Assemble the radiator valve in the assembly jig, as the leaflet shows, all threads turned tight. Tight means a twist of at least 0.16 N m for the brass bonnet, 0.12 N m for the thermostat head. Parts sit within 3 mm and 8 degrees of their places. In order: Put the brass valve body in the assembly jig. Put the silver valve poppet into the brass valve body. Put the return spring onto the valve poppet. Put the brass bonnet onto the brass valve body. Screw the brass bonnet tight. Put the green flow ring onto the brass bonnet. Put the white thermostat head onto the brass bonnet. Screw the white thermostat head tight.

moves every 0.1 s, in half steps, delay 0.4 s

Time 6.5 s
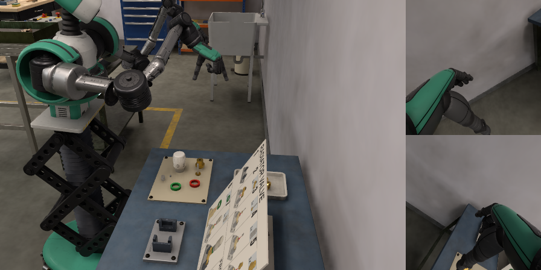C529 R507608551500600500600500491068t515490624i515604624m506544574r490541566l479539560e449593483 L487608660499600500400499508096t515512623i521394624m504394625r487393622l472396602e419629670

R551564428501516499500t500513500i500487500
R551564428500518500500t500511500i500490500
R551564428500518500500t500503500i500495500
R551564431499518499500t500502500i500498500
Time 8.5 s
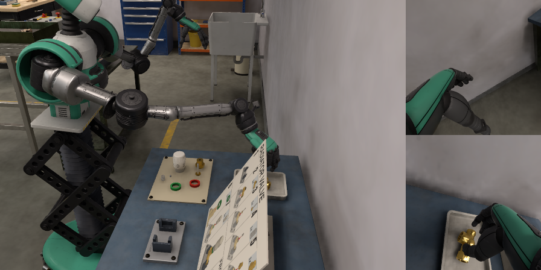C529 R550663489500600500583500444026t515518625i515575625m506543574r490540566l479539560e446608483 L487608660499600500400499508096t515512623i521394624m504394625r487393622l472396602e419629670

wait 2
R500504500
R500510500
R501520499
R501526499
R500530497
R500532497
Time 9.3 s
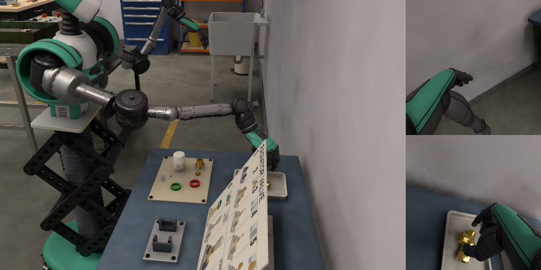C529 R550664489500600500583500444026t515518625i515575625m506543574r490540566l479539560e446608483 L487608660499600500400499508096t515512623i521394624m504394625r487393622l472396602e419629670

R499530499
R500526500
R500520500
R500512500
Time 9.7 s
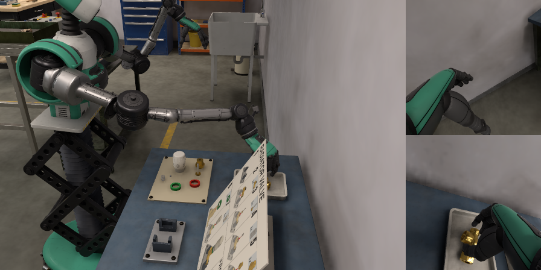C529 R550669489500600500583500444026t515518625i515575625m506543574r490540566l479539560e446610485 L487608660499600500400499508096t515512623i521394624m504394625r487393622l472396602e419629670

R500506500
hold
hold
Rt499503500i500497500
